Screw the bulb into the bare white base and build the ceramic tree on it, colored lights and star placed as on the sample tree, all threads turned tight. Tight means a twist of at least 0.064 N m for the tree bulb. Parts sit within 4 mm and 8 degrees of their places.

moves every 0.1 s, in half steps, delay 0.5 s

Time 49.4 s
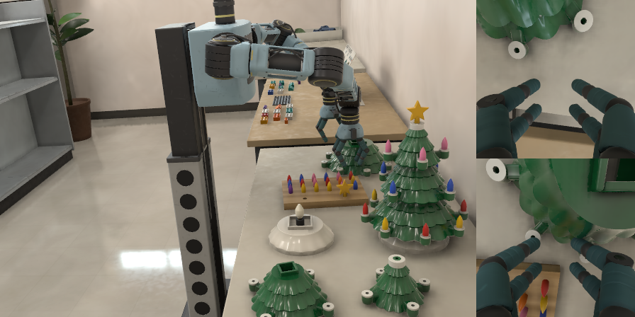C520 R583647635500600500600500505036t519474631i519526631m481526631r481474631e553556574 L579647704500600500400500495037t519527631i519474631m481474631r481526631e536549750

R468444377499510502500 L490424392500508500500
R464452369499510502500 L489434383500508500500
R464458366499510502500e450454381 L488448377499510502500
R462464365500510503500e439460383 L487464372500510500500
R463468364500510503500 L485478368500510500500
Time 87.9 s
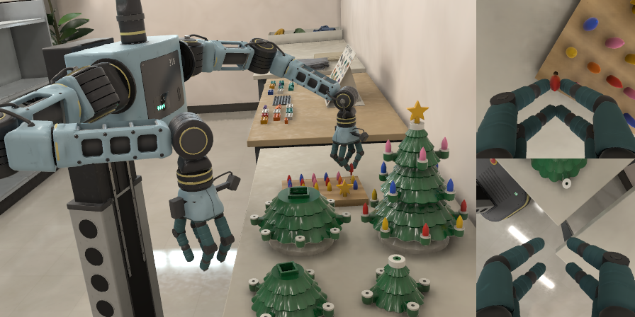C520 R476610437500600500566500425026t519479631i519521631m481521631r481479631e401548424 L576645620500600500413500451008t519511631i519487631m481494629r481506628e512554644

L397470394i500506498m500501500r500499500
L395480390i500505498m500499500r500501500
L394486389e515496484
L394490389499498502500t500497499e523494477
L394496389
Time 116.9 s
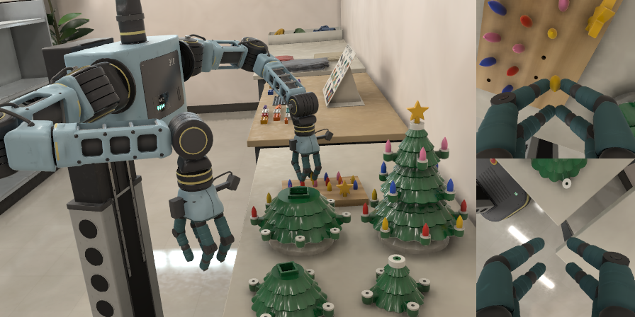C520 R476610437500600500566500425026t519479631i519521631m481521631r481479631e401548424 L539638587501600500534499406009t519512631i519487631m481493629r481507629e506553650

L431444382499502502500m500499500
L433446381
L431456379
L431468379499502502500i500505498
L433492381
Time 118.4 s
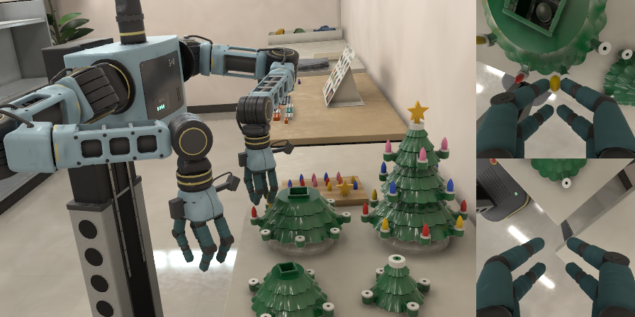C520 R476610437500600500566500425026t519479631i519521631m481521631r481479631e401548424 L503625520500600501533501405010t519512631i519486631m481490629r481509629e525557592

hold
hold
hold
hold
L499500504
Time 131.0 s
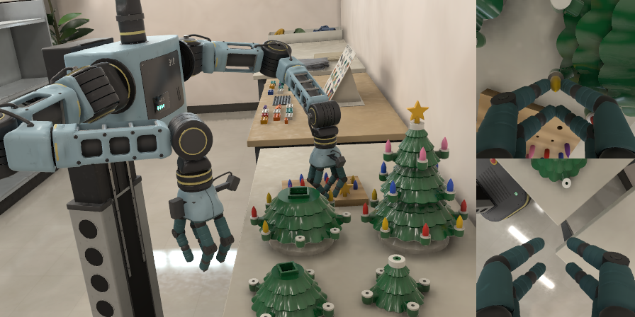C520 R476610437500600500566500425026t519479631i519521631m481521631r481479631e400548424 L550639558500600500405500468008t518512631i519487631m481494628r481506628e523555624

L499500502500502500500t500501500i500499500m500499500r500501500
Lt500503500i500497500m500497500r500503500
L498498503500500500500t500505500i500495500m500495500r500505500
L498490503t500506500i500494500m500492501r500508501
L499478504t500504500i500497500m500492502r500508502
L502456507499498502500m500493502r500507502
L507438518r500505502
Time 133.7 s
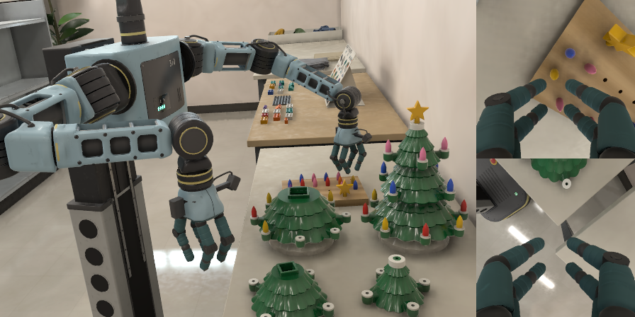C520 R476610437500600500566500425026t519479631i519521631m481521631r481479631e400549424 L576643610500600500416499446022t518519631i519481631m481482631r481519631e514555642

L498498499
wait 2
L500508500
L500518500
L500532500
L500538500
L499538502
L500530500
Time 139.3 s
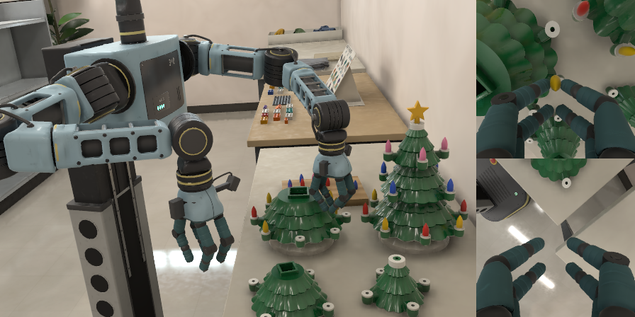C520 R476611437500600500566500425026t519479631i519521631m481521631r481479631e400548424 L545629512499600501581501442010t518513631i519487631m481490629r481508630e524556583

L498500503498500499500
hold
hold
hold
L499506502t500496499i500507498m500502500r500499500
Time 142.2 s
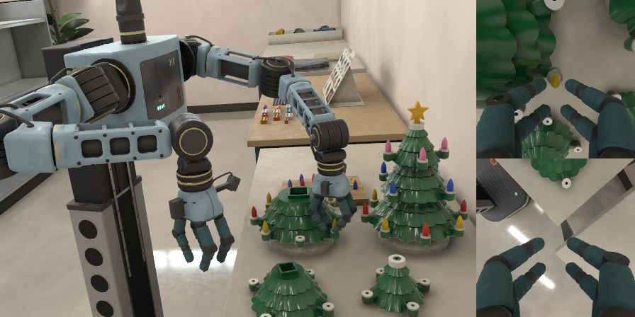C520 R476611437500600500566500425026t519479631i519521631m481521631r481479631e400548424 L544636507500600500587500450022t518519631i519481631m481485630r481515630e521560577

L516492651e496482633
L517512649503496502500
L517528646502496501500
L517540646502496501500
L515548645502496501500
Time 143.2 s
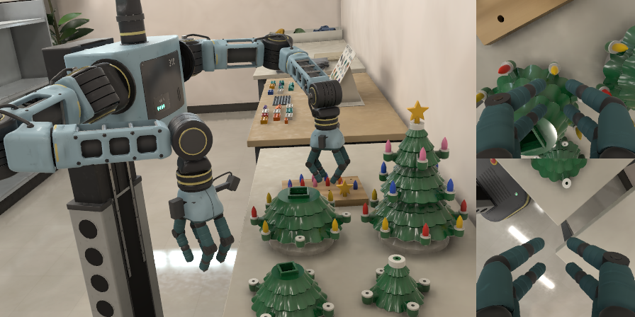C520 R476610437500600500566500425026t519479631i519521631m481521631r481479631e400548424 L550625552501600499589499454022t518519631i519481631m481481631r481519631e524549622

L515548635501496498500
L513542618
L510532593
L505520559
hold
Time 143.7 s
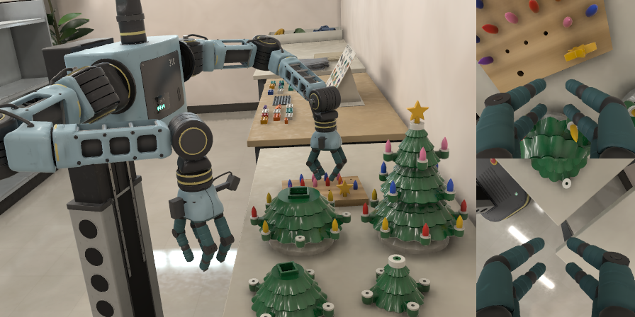C520 R476610437500600500566500425026t519479631i519521631m481521631r481479631e400548424 L553635580500600499590500456022t518519631i519481631m481481631r481519631e515552640

hold
hold
L499498502
hold
L499500502
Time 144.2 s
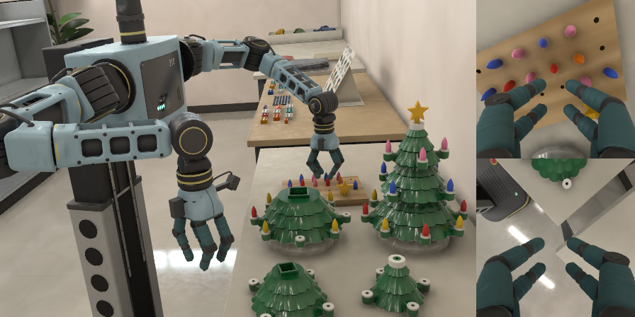C520 R476610437500600500566500425026t519479631i519521631m481521631r481479631e401548424 L556643602500600499591499458022t518519631i519481631m481481631r481519631e507553650

L500508500
L500518500e511500489
L500530500
L500538500
L499536502
L499528502500500500500
L499516502
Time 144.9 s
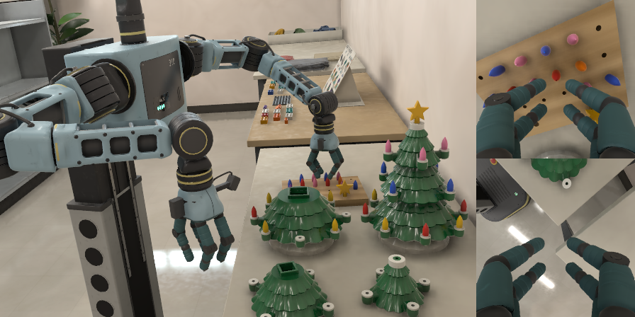C520 R476610437500600500566500425026t519479631i519521631m481521631r481479631e401548424 L556643603501600500591499458022t518519631i519481631m481481631r481519631e507553650

hold
hold
hold
L497500500
hold
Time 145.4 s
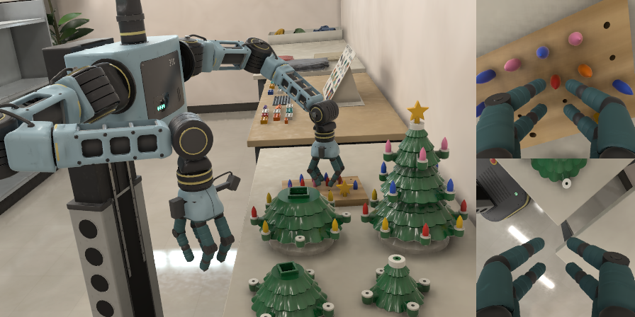C520 R476610437500600500566500425026t519479631i519521631m481521631r481479631e401548424 L557650603500600500591500458022t518519631i519481631m481481631r481519631e509554648

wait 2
Lt500496500i500506500m500505500r500496500
L498498499
Lt500496500i500506500m500505500r500496500
Lt500496500i500505500m500505500r500496500
Lt500496500m500504500r500496500
L497498500500502500500t501500500i500502499m500501500r500498500
L497490500500500500500t500497499i500507497m500505498r500496498
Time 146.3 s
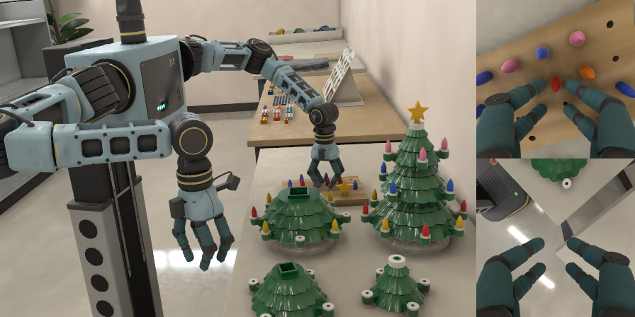C520 R476610437500600500566500425026t519479631i519521631m481521631r481479631e401548424 L556651603500600500591500458018t518518631i519483631m481483631r481517631e509555647

L499478502t500494497i500513494m500510495r500491496
L499466502500498500500t500491496i500515493m500513494r500488494
L499458502t500491496i500514494r500491496
L499466502t500491497i500514494r500492497
Lr500493497
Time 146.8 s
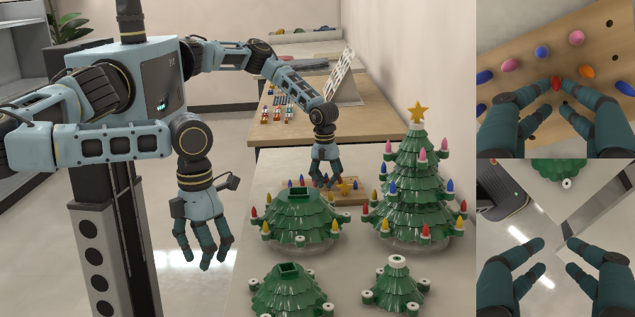C520 R476610437500600500566500425026t519479631i519521631m481521631r481479631e401548424 L556651603500600500591500458011t519514631i519487632m481488631r481512631e509555647

hold
hold
hold
L498480483500496500500t500492497i500512495m500506498r500494498
L498462463500492500500t500494498i500510497m500503499r500497499
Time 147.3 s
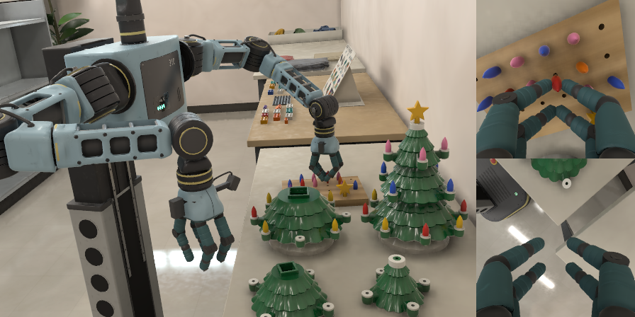C520 R476610437500600500566500425026t519479631i519521631m481521631r481479631e401548424 L556645603500600500591500458008t519513630i519489631m481495628r481507628e508553649

L499448432500484500500t500495498i500508497m500502499r500499499
L500442404500476500500t500496499i500507498m500501500r500499500
L501442383500472500500i500506498m500499500r500501500
L502446373500468500500t500497499
L501452367500468500500i500505498m500499500r500501500e554488420
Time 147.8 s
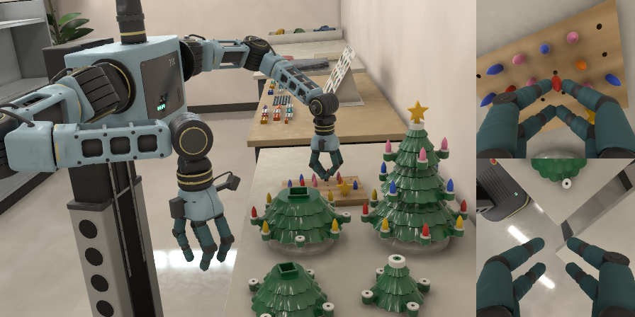C520 R476610437500600500566500425026t519479631i519521631m481521631r481479631e401548424 L556643602500600500591500459008t519513631i519489631m481494628r481507628e508553649

Re503498500 L500456364499466502500
L502462363500466500500t500497499m500499501r500501501
L500468362500466500500i500504499
L500484362498466499500
L500496362498466499500
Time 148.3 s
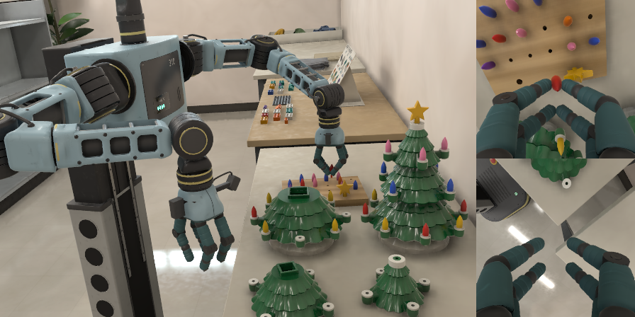C520 R476610437500600500566500425026t519479631i519521631m481521631r481479631e401548424 L557632582500600500597500475009t519514631i519488631m481493629r481508629e514551642

L499512363498466499500
L499524366498468499500
L500530382498472499500i501505498
L500532404498476499500i501505498
L500526434497484498500t500498499
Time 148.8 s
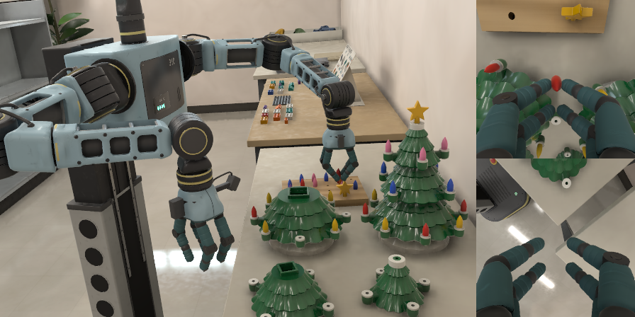C520 R476610437500600500566500425026t519479631i519521631m481521631r481479631e401548424 L558626554500600501600500498010t519514631i519488632m481492630r481510630e524549622

L499520462497490498500
L499512484
hold
hold
hold
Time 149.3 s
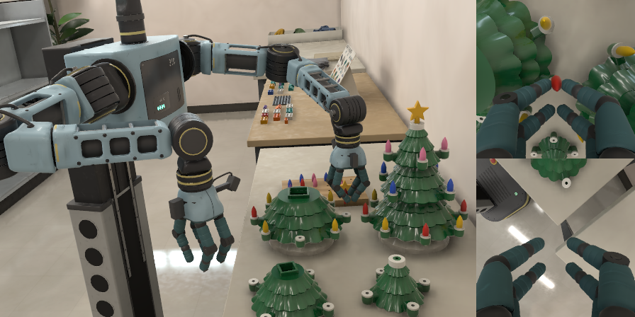C520 R476611437500600500566500425026t519479631i519521631m481521631r481479631e400548424 L559631530499600501598501519010t519514631i519488631m481492630r481510630e526554598

L499500502i501504499m500499500r500501500
hold
L499500502t500496499i501506498m500501499r500499499
L499506502t500493497i501511495m500507497r500493497
L497512500t500490496i501515493m500510495r500489495
L496520502i501515493m500509496
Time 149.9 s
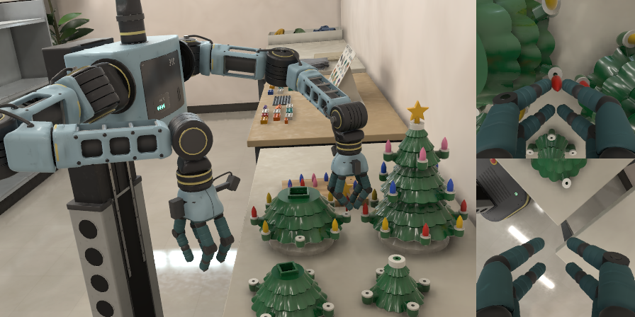C520 R476610437500600500566500425026t519479631i519521631m481521631r481479631e400548424 L559633527500600500598500522010t519514631i519488631m481492630r481510630e525556593

L496524502i501514494
L498524503i501514494r500493497
L500522503i501514494
hold
hold
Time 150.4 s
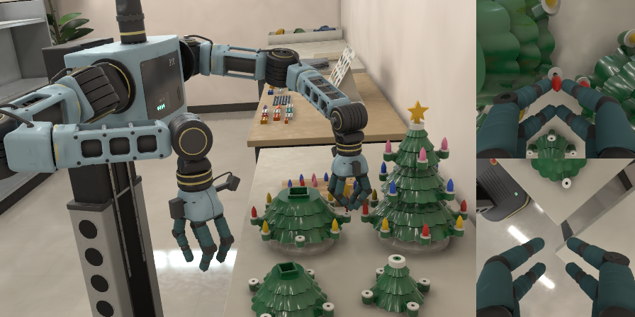C520 R476610437500600500566500425026t519479631i519521631m481521631r481479631e400548424 L559634526500600500598500521008t519513630i519489631m481494628r481507628e525557592

L499502502
hold
hold
Lt500495498i501507497m500504498r500496498
L499500502500502500500t500501500i500501500m500500499r500499500
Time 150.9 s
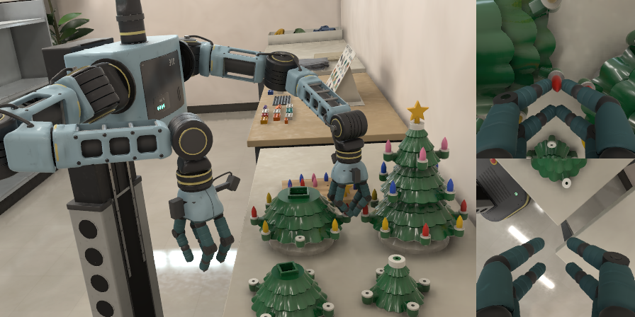C520 R476610437500600500566500425026t519479631i519521631m481521631r481479631e400548424 L558639526500600500598500521008t519513630i519489631m481495628r481507628e525559591

L499500502500500500500t500502500i500498500m500498500r500502500
Lt500504500i500496500m500496500r500504500
L499492502t500504500i500496500m500496500r500504500
L499482504
L496462512t500501500i500496499m500494501r500506501
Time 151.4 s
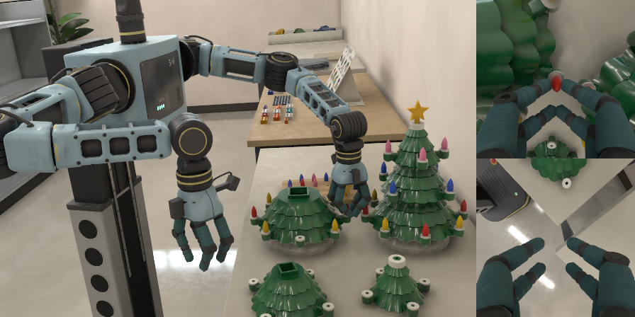C520 R476610437500600500566500425026t519479631i519521631m481521631r481479631e400548424 L558639526500600500598500521009t519513630i519488631m481494628r481507628e525559591

L492448524500498500500t500500501i500497500m500493502r500506502
L486442555t500500501m500493502r500506502
L480444585500496500500r500504502
L474458613m500497501r500503501
L468472627499496502500
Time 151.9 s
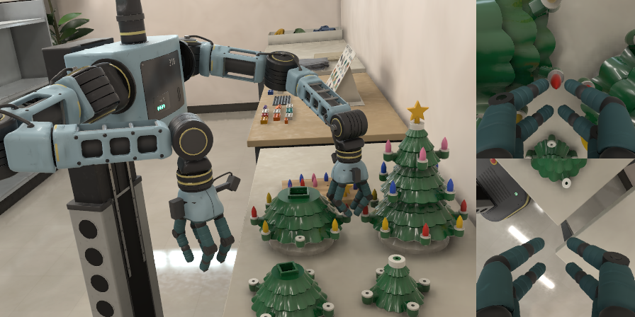C520 R476611437500600500566500425026t519479631i519521631m481521631r481479631e400548424 L559638526500600500598500521018t519518630i519484631m481490628r481511629e525559591

L465484634500496503500t500501500
L464494636500496503500r500501500
L466508637502496501500
L465522634502496501500
L466532633502496501500m500499500
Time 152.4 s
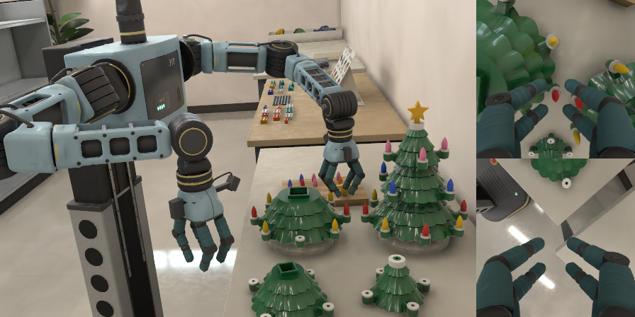C520 R476611437500600500566500425026t519479631i519521631m481521631r481479631e400548424 L555628540501600500597499523020t519518631i519482631m481482631r481518631e527552605

L466538633500496503500
L468542631500496503500
L466544630502496501500
L468546627502496501500
L469548620502496501500
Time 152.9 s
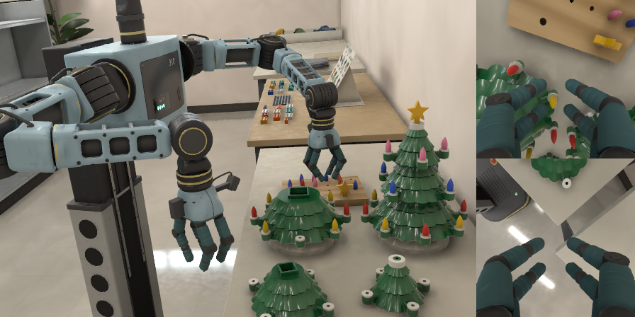C520 R476610437500600500566500425026t519479631i519521631m481521631r481479631e400548424 L549628566501600500597499526021t519519631i519482631m481482631r481519631e520550631

L473544601
L479540577
L486526547
hold
L497504510
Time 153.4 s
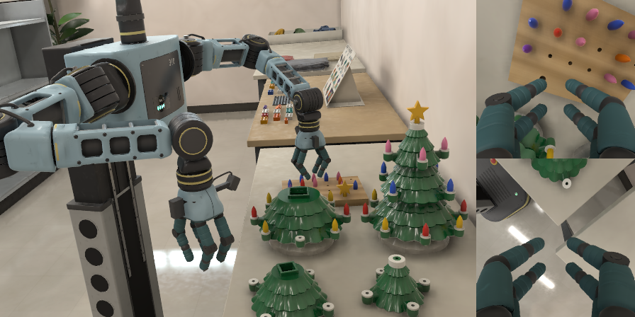C520 R476610437500600500566500425026t519479631i519521631m481521631r481479631e400548424 L543637591500600500596500529021t519519631i519482631m481481631r481519631e507551650

hold
hold
hold
L499508502
L499518502
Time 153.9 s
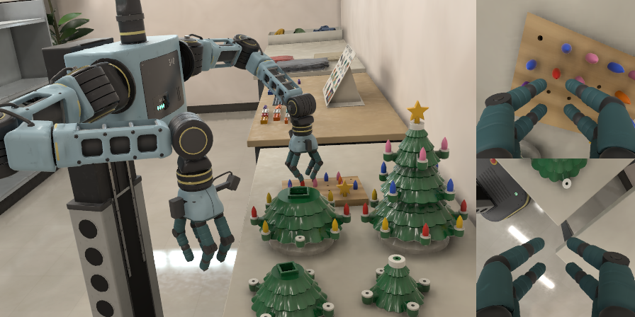C520 R476610437500600500566500425026t519479631i519521631m481521631r481479631e401548424 L540643603500600500596500529021t519519631i519482631m481481631r481519631e499552657

L500532500
L500538500e514508488
L500536500e514506488
L499528502e513502490
hold
L499508502
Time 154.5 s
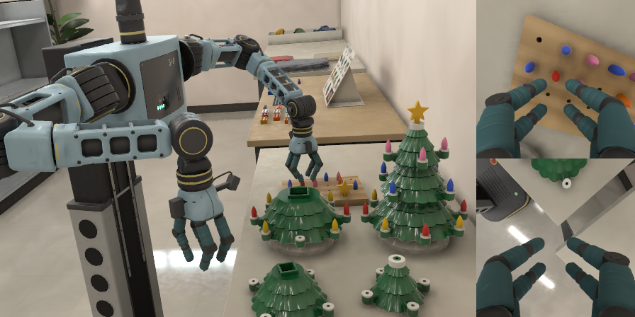C520 R476610437500600500566500425026t519479631i519521631m481521631r481479631e401548424 L540646604500600500596500529021t519519631i519482631m481481631r481519631e500552656

hold
hold
hold
L498498499t500495500i500505500m500504500r500495500
hold
